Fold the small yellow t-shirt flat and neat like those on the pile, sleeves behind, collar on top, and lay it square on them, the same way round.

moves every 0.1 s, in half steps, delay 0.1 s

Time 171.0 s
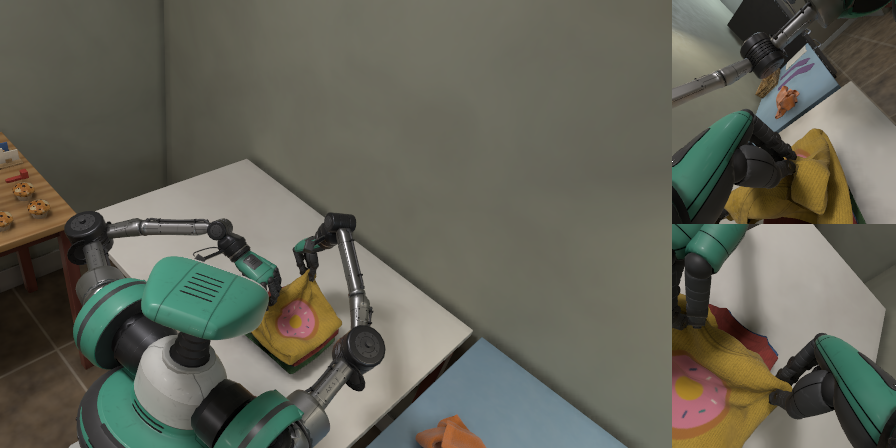C538 R528757516519597486423524560005t516531626i521552626m504552627r487549622l472549610e556731434 L502757483536592486427537557000t515459625i522448626m504449626r488453621l472451609e387739506

L500500500
hold
hold
hold
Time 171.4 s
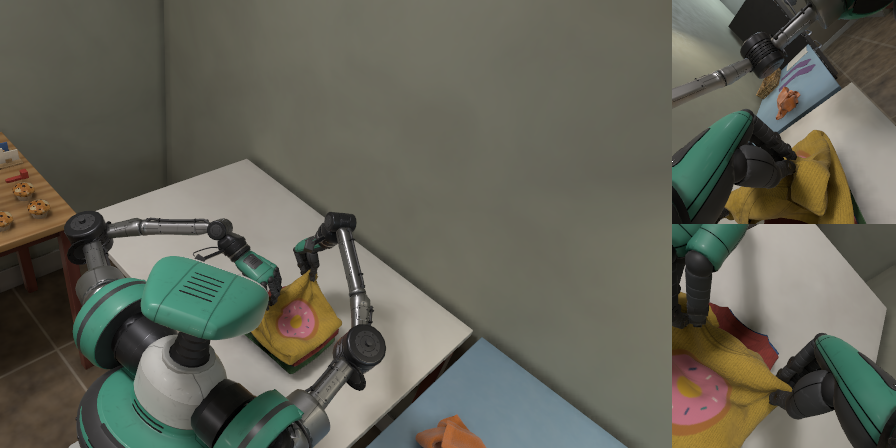C538 R528757516519597486423524560005t515531626i521552626m501551627r487548622l472549610e556730434 L502757483536592486427538557000t515459625i522448626m504449626r488453621l472451609e387739506

hold
R498502500500500502500 L498504502
R496508502502500506500 L496510504500500502500
R494512504506500508500 L494514506502500504500
R494514504508500508500 L492514506
R496514504508500510500 L490516506502500502500
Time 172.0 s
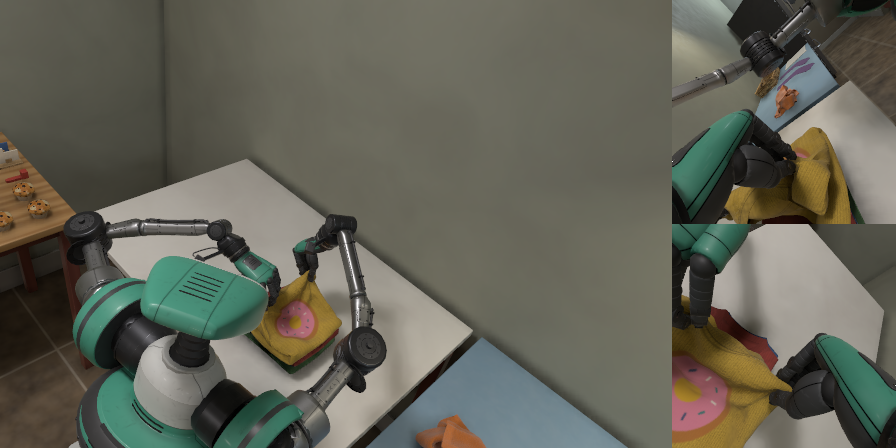C538 R527758517516598488423520560005t515531626i521552626m501551627r487548622l472549610e557732433 L502759484535593486426536557000t515459625i522448626m504449626r488453621l472451609e387739505

R494516502506500510500 L490518506502500504500
R492518504508500510500 L490518508502500504500
R494518504508500510500 L490516510502500504500
R494516504508500510500 L492516508
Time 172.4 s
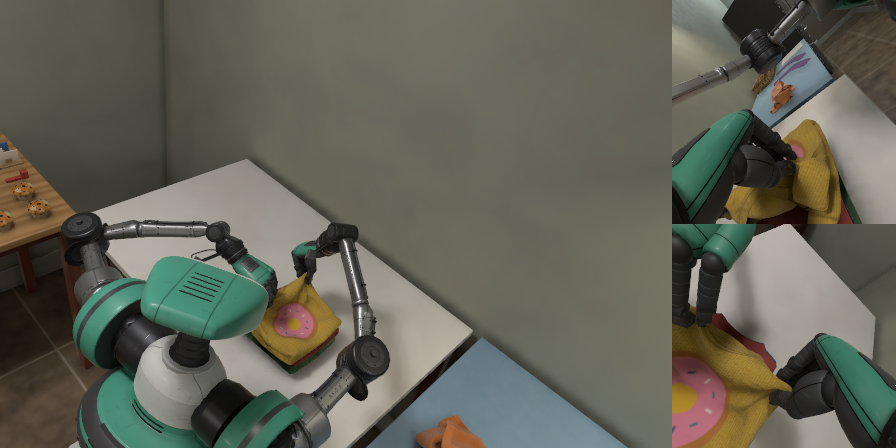C538 R525762518509599493421511561005t515531626i521552626m501551627r487548622l472549610e560737432 L499762486533594487426534558000t515460625i522448626m504449626r488453621l472451609e385740504

R494514504506500510500 L492516506504500502500
R496512504506500510500 L492514506
R496510502504500508500 L494510504502500502500
L496506502
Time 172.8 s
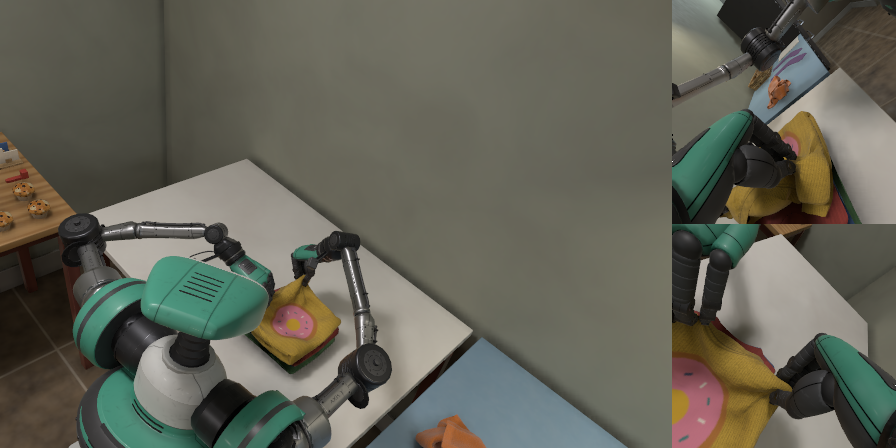C538 R524765519502600499421502561005t515532626i521552626m501552627r487548622l472549610e562742430 L498766488531594489425532558000t515460625i522448626m504449626r488453621l472451609e384740503

R498502500
R500500500502500500500
hold
hold
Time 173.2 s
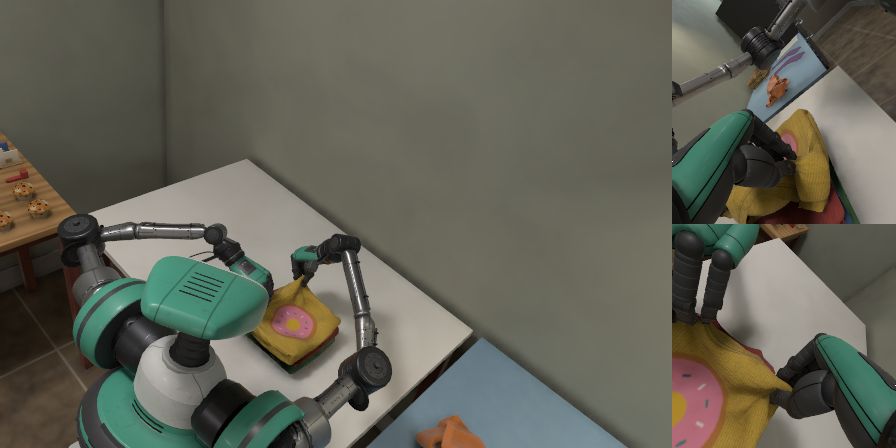C538 R524766519500600500421500561005t515532626i521552626m501552627r487548622l472549610e562743429 L497767488531595490425531558000t515460625i522448626m504449626r488453621l472451609e383740503

hold
hold
R496498500t506547476r500499500
Rt503533487i499487495m503494496r499506501l497508502
R496496502t501503497i500511500m502515499r499523502l497525502
